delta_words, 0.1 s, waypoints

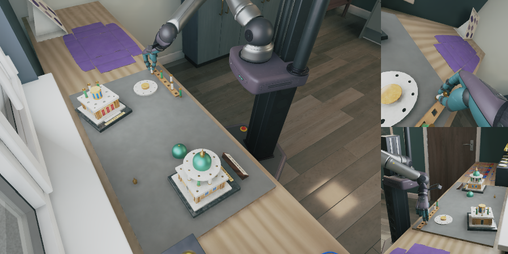R -202 741 1120, 0 100 0, -83 0 56, 1, tips 15 38 124, 24 54 126, 7 56 125, -10 40 60, -21 40 54. Base. Camera 798, 0 73 69, 100 1 0

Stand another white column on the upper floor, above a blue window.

R up 30 tipaway 1 close 1t501506498i499496499m500498499r500500500l500500500 B499500500
